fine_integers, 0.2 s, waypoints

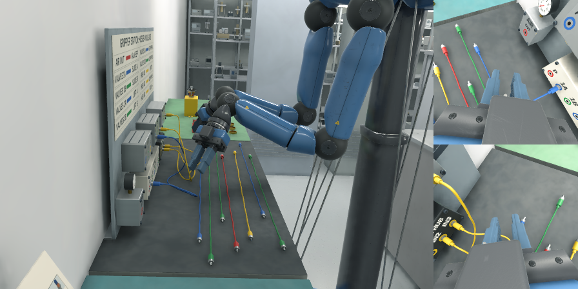R 508 -301 127, 43 -56 -71, -79 -61 0, 23. L 507 209 145, 40 58 -71, 82 -58 0, 23. Base. Camera 509 1245 529, -5 -96 -29, -100 4 5
50766,-30145,12686,23575,-11629,9764,2280,50689,20897,14491,-23258,-12058,-9542,2281,0,0,0

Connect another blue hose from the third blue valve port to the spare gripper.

50277,-31014,11957,22342,-13163,9254,2280,50354,25687,13062,-22006,-13566,-9024,2281,11,-2,0
